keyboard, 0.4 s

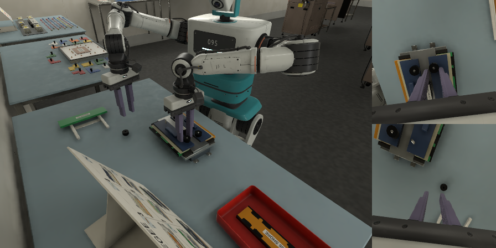R -235 461 727, -1 100 -1, -63 -1 -78, 32. L -6 488 603, 0 100 0, -80 0 -60, 29. Base. Camera 1404, 0 59 81, 100 0 0

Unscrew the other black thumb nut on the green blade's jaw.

R> d4 r13 w11 e11 L> d12 s29
